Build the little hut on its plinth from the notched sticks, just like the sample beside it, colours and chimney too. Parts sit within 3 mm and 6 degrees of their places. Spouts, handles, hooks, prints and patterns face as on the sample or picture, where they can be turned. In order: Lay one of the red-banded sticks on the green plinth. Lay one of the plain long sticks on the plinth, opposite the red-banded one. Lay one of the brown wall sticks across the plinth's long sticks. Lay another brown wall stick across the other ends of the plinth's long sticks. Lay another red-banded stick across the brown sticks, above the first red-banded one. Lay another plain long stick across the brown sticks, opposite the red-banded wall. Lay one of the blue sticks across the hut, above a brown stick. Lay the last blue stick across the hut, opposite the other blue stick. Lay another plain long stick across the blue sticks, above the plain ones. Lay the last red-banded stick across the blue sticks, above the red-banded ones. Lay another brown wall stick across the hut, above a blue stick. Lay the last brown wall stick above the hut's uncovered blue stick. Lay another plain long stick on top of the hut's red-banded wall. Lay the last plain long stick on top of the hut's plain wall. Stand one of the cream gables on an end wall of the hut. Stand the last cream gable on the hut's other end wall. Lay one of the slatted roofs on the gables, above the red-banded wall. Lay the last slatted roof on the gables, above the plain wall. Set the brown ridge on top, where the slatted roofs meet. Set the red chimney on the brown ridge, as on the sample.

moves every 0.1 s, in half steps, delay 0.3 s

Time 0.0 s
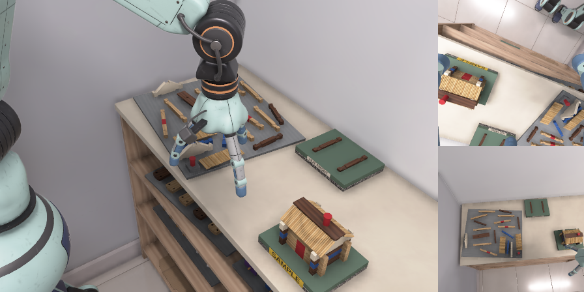C539 R498639408499600500455499590142t500418647i571541647m429541647e421539416

hold
R500492500
R503478500e502478499
R503468500e503462498
R504472502e505458496
R500490500e504476499
R496498498
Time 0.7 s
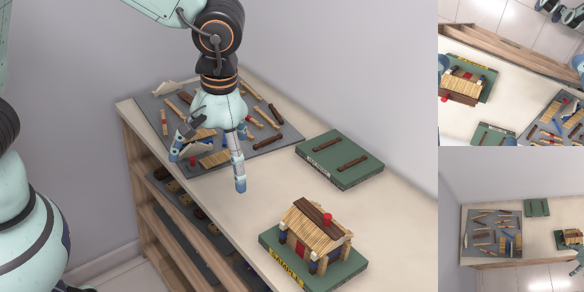C539 R498635408500600501455500589142t500418647i571541647m429541647e421538416

hold
hold
hold
hold
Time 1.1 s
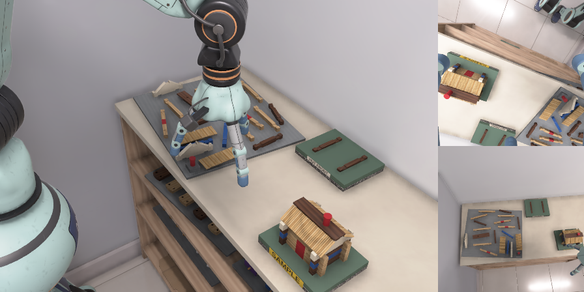C539 R499633408499600500455499589142t500418647i571541647m429541647e422532416

B505498503
B517495510
R503502500 B532491519
B544487526
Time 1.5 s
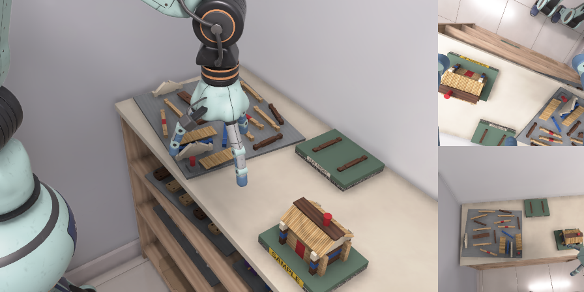C539 R499633408499600500455499589142t500418647i571541647m429541647e421532416

B551485529
B550485529
B543487525
B528492517
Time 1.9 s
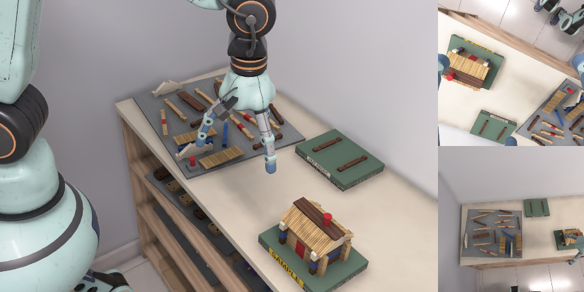C539 R514633417500600500450500587142t500418647i571541647m429541647e433532419

B513496508
hold
hold
hold
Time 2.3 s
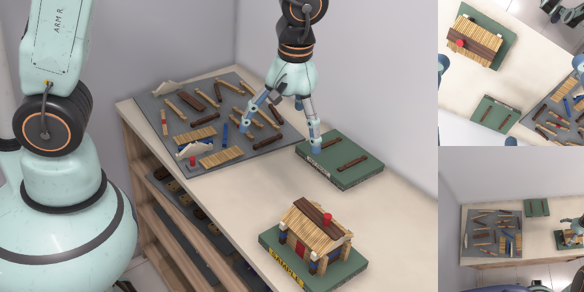C539 R531634429499600500444499583142t500418647i571541647m429541647e452532426

hold
hold
hold
hold
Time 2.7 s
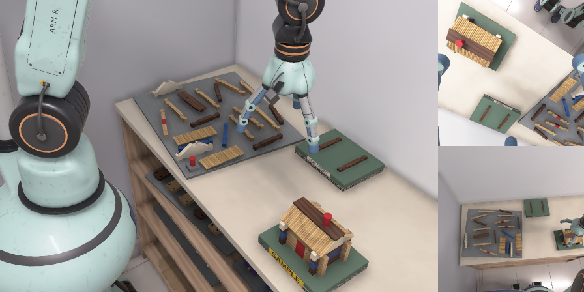C539 R530633428499600500444499583142t500418647i571541647m429541647e452532426

R499510518t500511500i491495500m509495500
R498522544500502500500t500512500i490494500m510494500
R497538570500510500500t500511500i490495500m510495500
R495546584500518500500t500507499i491495499m509495499
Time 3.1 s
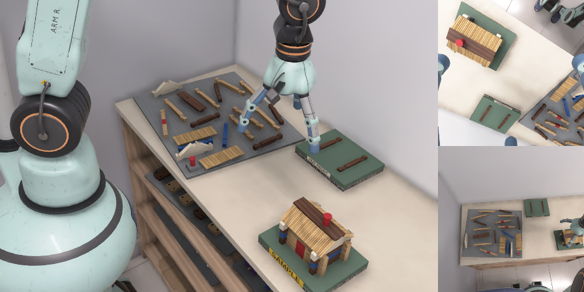C539 R530633428499600500445499583142t500418647i571541647m429541647e452532426

R493550588500526500500t500506500i491495500m509495500
R495546586500532500500t500505500i491494500m509494500
R497544582501536502500t500506500i490494500m510494500
R496542578501536502500t500507500i490494500m510494500
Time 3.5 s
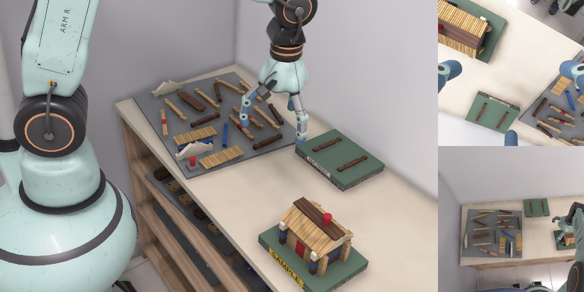C539 R529642444499600499453500588117t500433647i557533647m443533647e456533429

R493544578498536501500t500508500i490494500m510494500
R495544576500536500500t500508500i490494500m510494500
R496544578500536500500t500508500i490494500m510494500
R496542575500536500500t500508500i489494500m511494500
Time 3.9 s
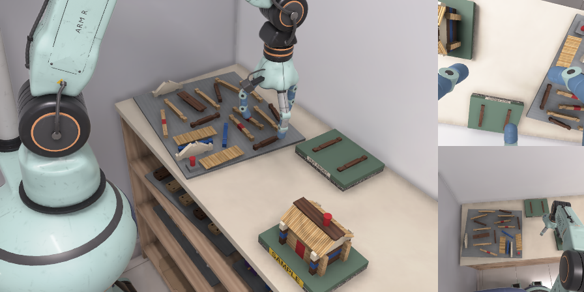C539 R527651461498600499478501597094t500440647i546526647m454526647e462537436

R495542576500536500500t500508500i489494500m511494500
R493542578500536500500t500511500i489494500m511494500
R496544578500536500500t500512500i489494500m511494500
R496542575500536500500t500512500i489494500m511494500
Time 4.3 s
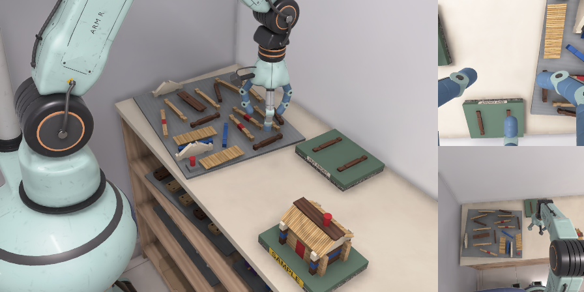C539 R526661478498600498504502600070t500450647i534520647m466520647e468542445

R496544578498538501500t500512500i495497500m505497500
R495542576498536501500t500513500i495497500m505497500
R495542576500536500500t500513500i496498500m504498500
R496542575500536500500t500503499i495497498m505497498
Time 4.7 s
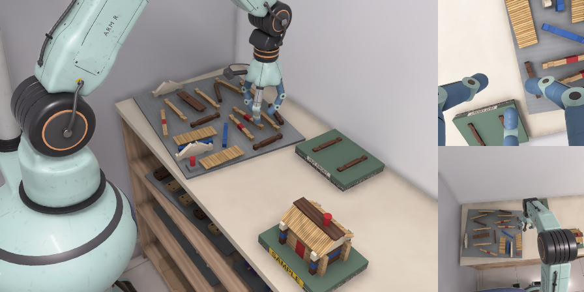C539 R525670495496600497532504595041t500464647i522513647m478513647e474550455

R495544576499536498500t500512494i481489490m519489490
R494544579499536498500t500505498i494497497m506497497
R495546584499534498500t500514496i487492493m513492493
R494548585500530500500t500517493i484491489m516491489
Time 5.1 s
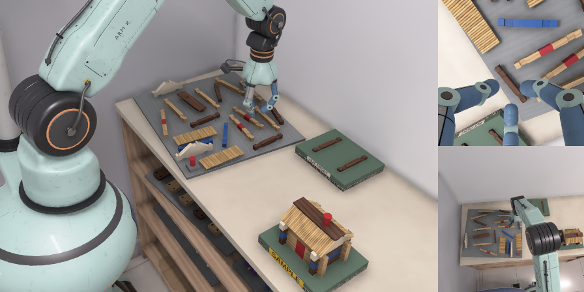C539 R523679511495600496556506583026t500476646i517510646m483510646e478560466

R494544579500522500500t500496502i506503503m494503503
R496538568500514500500t500491505i511508506m489508506
R497528550i512508506m488508506
R499516528502502499500i507505503m493505503
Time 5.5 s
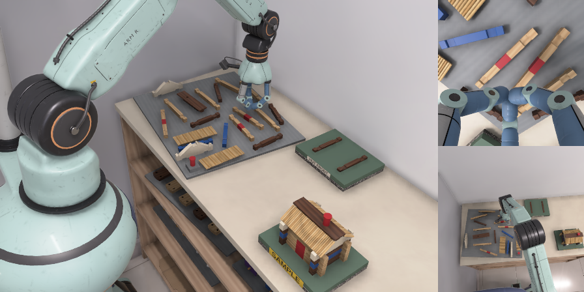C539 R522689529495600495574507567000t500490641i506502640m494501640e480573478

R498508514i503502501m497502501
hold
hold
hold
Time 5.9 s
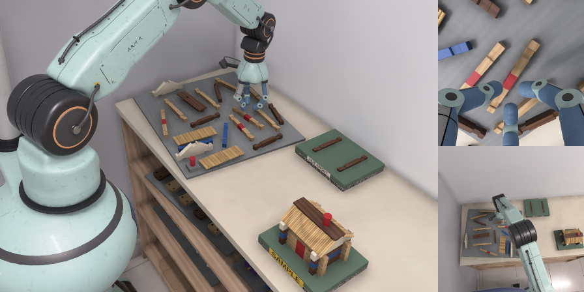C539 R521695539495600495577507563023t500480647i517509646m483509646e480583485

R500514500
R500526500500502500500
R501530502
R501524502
R500522500
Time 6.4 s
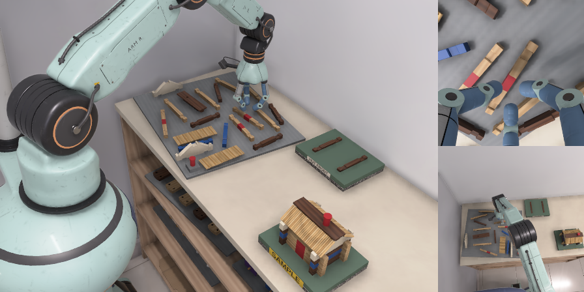C539 R521696539495600496577507563023t500480647i517510646m483510646e481584485

R500520500
R500514500
R500510500
hold
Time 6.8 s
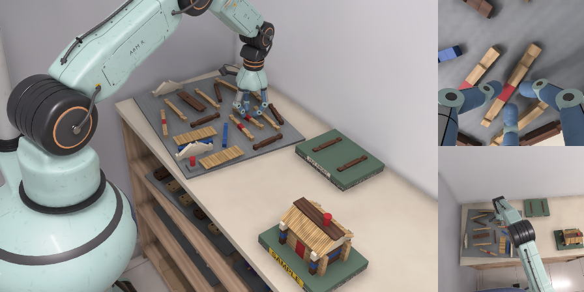C539 R521702539495600495578507563023t500480647i517510646m483510646e482587487

R500502500
hold
hold
Rt500505500i496498500m504498500
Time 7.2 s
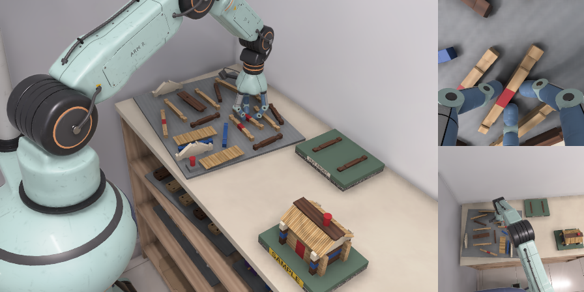C539 R521704539495600496578507563023t500480647i517510646m483510646e482589487

hold
Rt500505500
Rt500500499i496497500m499500500
Rt500500499i496497500m499500500
Ri496497500
Rt500507498i496497498m506496498
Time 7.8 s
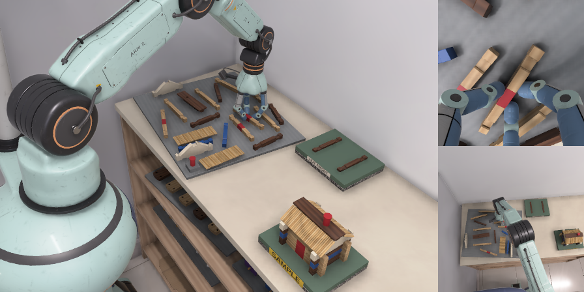C539 R521704539495600496578507563018t500483647i515509647m485509647e482589487

Rt500511496i492495495m511493495
Rt500514494i489492492m514491492
Rm510492494
Ri492492494m508492495
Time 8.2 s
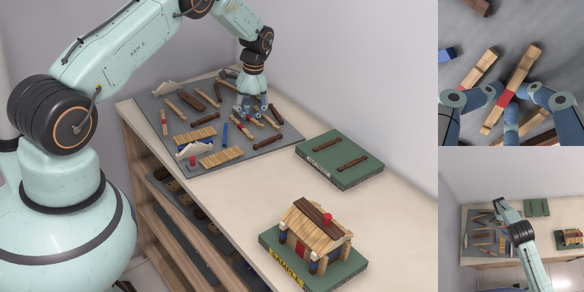C539 R521704539495600496578507563016t500483647i511508647m486509646e482589487

hold
hold
R502478499
R507458492
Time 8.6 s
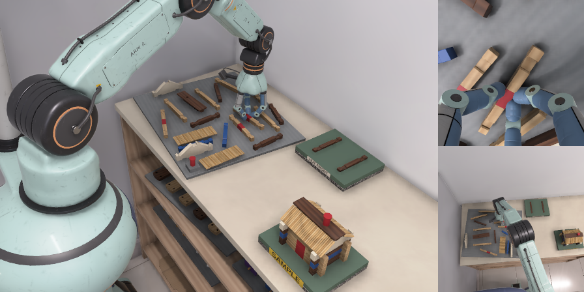C539 R521704539495600496578507563008t500484647i506507644m493507644e482589487

R528450471
R552454449498502501500
R566468435498504501500
R571482432498506501500
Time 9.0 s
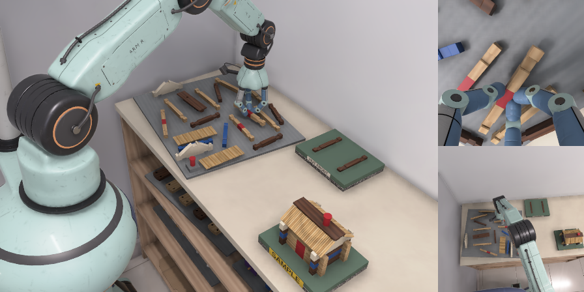C539 R523698538495600496578507563007t500484647i506507644m493507644e482586486

R572490429
R572494429500504500500
R572496429500506500500
R572496429498506501500
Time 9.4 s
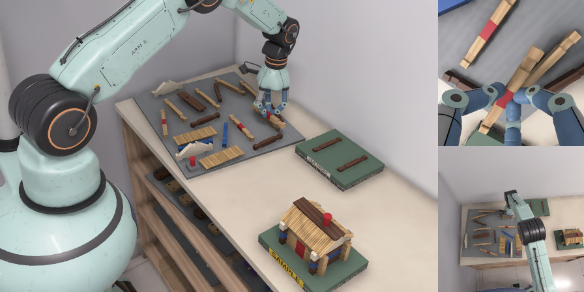C539 R537692524494600495580508560007t500484647i506507644m493507644e487582478

R573496430497506500500
R573498430
R573498428499504498500
R570502430500506500500
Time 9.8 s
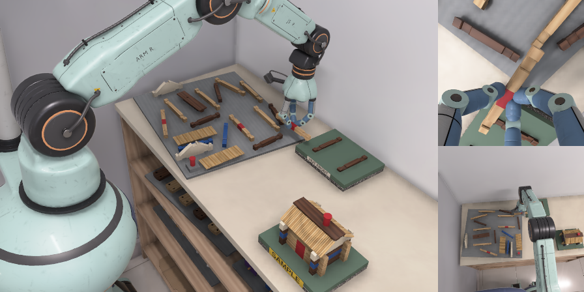C539 R553691509493600495582509557007t500484647i506507644m493507644e495584470

R563510438
R553518448498502501500
R533520468
R515520484
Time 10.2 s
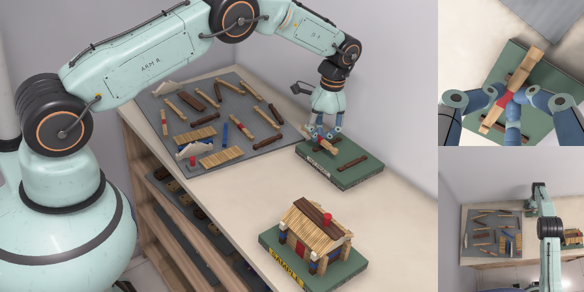C539 R568691494493600495584509554007t500484647i506507644m493507644e503590462

R505512496
hold
hold
hold
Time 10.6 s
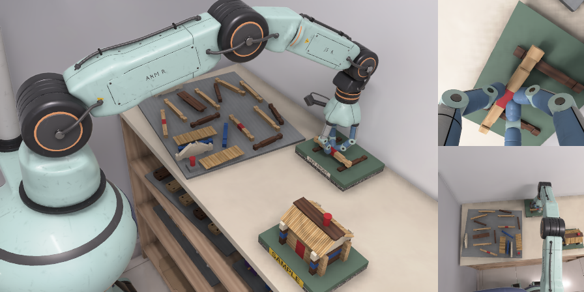C539 R575695488492600495584510554007t500484647i506507644m493507644e507598458

R500502500499500498500
R498506501
R498510501500500497500
R498512501
R498512501499500498500
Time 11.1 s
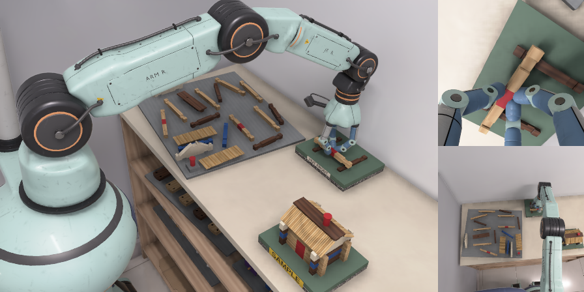C539 R575696488492600494584509554007t500484647i506507644m493507644e507598458

R498512501
R500508500
R500506500
R500504500
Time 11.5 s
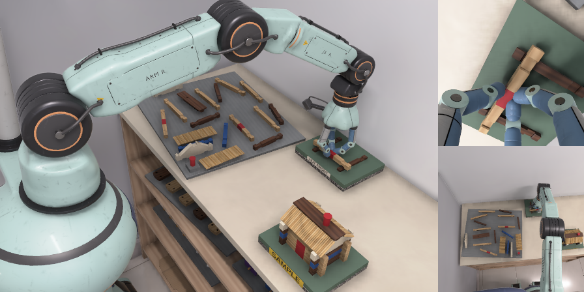C539 R574698488494600494584508553007t500484647i506507644m493507644e507599459

hold
hold
R500502500
R500504500t500510495i496494496m504494496
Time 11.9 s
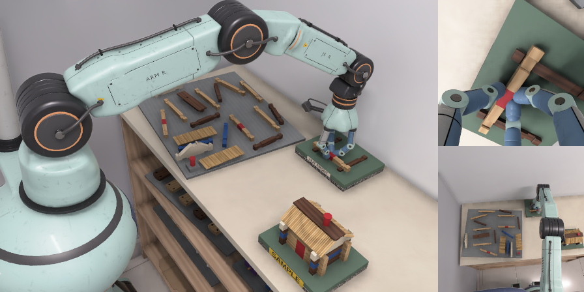C539 R574700488494600494584508553007t500484647i506507644m493507644e507599459

Rt500504498i502498500m497498500
R501496502t500498500i509502502m491502502
R501478502t500496500i511502503m490503503
R494458505i511502503m489502503
R463448520t500497500
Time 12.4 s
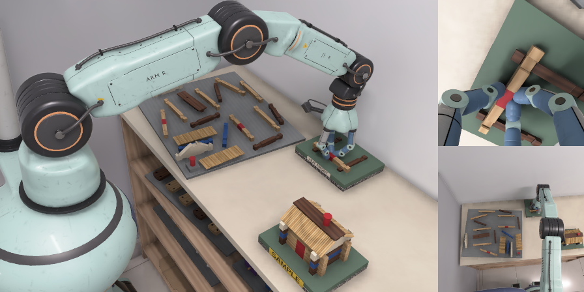C539 R574700488494600494584508553008t500484647i507507644m493507644e507600459

R432454539t500499500i502501500m498500500
R414472549502500499500m501500500
R408490554t500501500i499500500
R406498555502500499500i499500500
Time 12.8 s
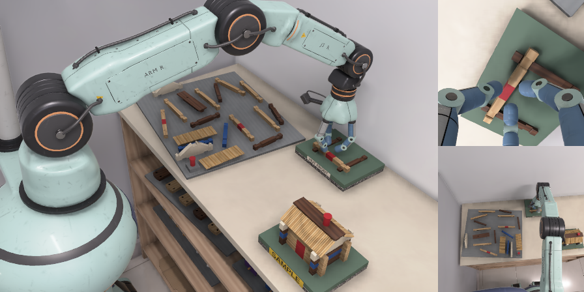C539 R571693490494600494584508554024t500480647i518510647m482510647e505592459

R405502556502500499500
R406504555502500499500
R406504555503500498500
R406504555
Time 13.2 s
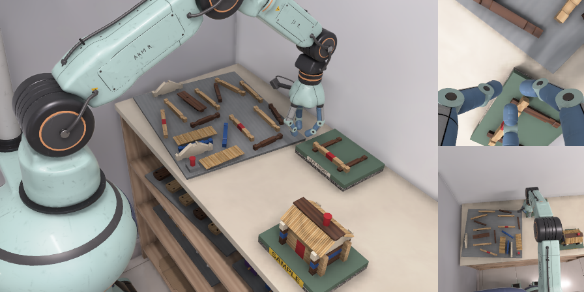C539 R552689501496600495584506554024t500480647i518510647m483510647e494577465

R405504556503500500500
R405504556504500499500
R405504556503500498500
R404504555502500499500
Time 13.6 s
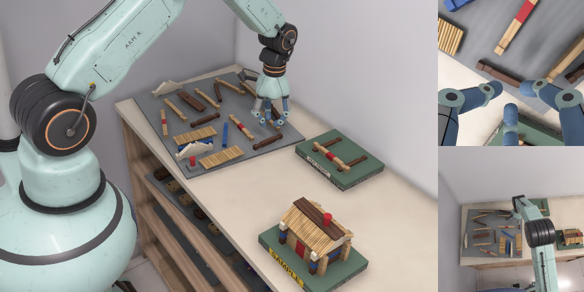C539 R534690511498600496584504554024t500480647i517510647m483510647e484570471

R406504555502500499500
R405504556503500498500
R405504556
R404504555504500499500
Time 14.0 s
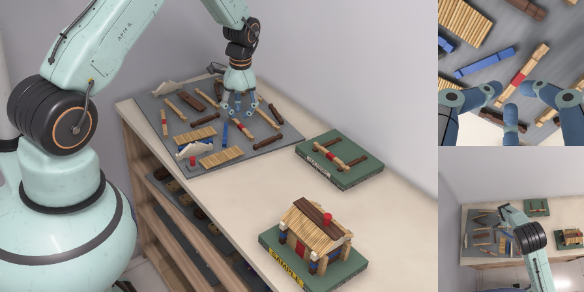C539 R510691524500600498584501554024t500480647i517510647m483510647e474566477

R406504555
R407506552502498499500
R407510552502498499500
R416516548
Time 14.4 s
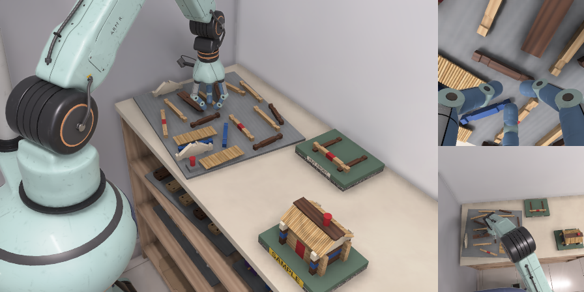C539 R489692536502600500584499554024t500480647i517510647m483510647e463564484

R431522542
R458524527
R478522511
R492512503
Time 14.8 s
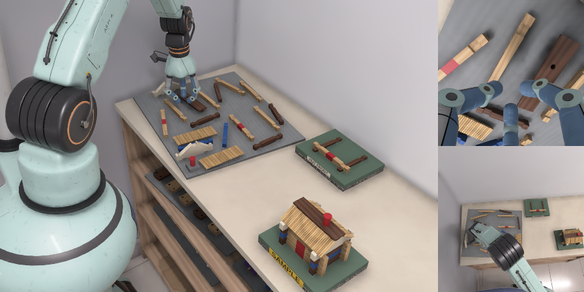C539 R470694547503600501584497554024t500480647i517510647m483510647e453566491

R498504501502500499500
hold
R500500500
R500502500
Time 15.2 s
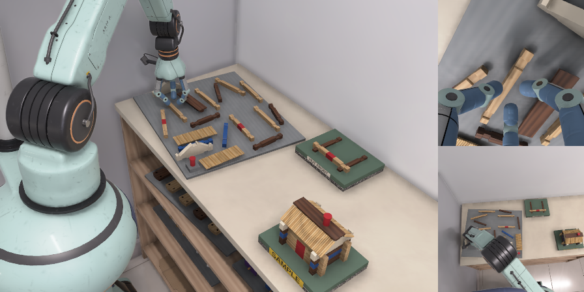C539 R463698551503600501584497554024t500480647i517510647m483510647e450570494

R502510499
R503518500
R503522500
R502520499
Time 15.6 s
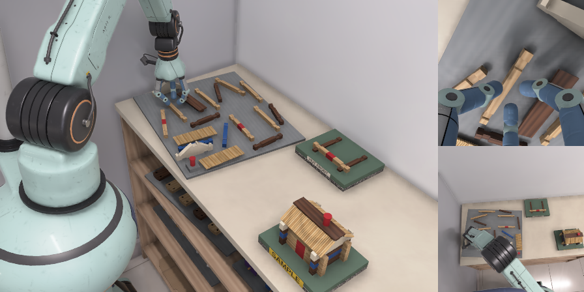C539 R463698551503600502584496554024t500480647i517510647m483510647e450570494

R499512498
R500504500
hold
hold
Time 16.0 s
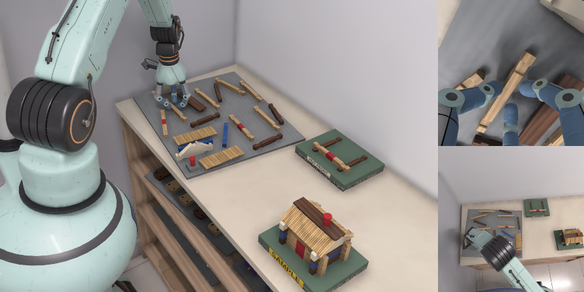C539 R464702551503600502584497554024t500480647i517510647m483510647e451572496

R500502500t500505500i495497500m505498500
R498504501498502501500
R498504501t500505500i495497500m505497500
R500504500500500500500t500500499i499499500m505497500
Rt500505497i495496497m505496497
